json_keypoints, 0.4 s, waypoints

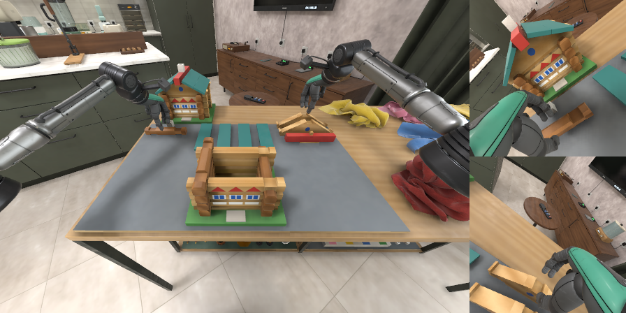R 776 -282 105, 0 1 -100, 100 0 0, 33, tips 14 22 124, 24 71 126, 7 71 125, -10 40 66, -21 39 60. L 726 274 61, -1 -1 -100, -100 0 1, 32, tips 15 -23 124, 24 -71 126, 7 -70 125, -10 -40 66, -22 -40 59. Base. Head 0 29. Camera 198 0 377, 73 0 -68, 0 -100 0
{"right": {"points": [775.9, -282.6, 224.6, 749.7, -281.6, 104.5, 802.9, -281.7, 104.7], "thumb": [14.4, 22.5, 124.3], "index": [23.6, 70.6, 125.5], "middle": [6.8, 70.8, 125.5], "ring": [-10.1, 40.2, 65.9], "little": [-21.0, 38.7, 59.8]}, "left": {"points": [726.7, 274.3, 181.3, 699.6, 273.5, 61.6, 751.8, 273.5, 61.1], "thumb": [15.2, -23.3, 124.3], "index": [23.6, -70.6, 125.5], "middle": [6.6, -70.5, 124.8], "ring": [-9.7, -39.9, 65.9], "little": [-21.6, -39.6, 59.4]}, "base": [0.0, 0.0, 0.000], "head": [-0.001, 0.500]}

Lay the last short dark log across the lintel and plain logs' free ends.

{"right": {"points": [775.9, -282.4, 224.5, 749.7, -281.4, 104.4, 802.8, -281.5, 104.6], "thumb": [14.6, 21.9, 124.3], "index": [23.6, 69.9, 125.5], "middle": [6.8, 70.1, 125.4], "ring": [-10.2, 40.1, 65.7], "little": [-20.6, 38.8, 60.0]}, "left": {"points": [727.9, 274.3, 155.1, 700.8, 273.6, 35.4, 752.8, 273.5, 34.9], "thumb": [15.3, -23.7, 124.3], "index": [23.6, -71.0, 125.5], "ring": [-9.7, -39.8, 65.9], "little": [-21.6, -39.7, 59.2]}, "base": [-0.2, 0.0, 0.000], "head": [-0.004, 0.501]}
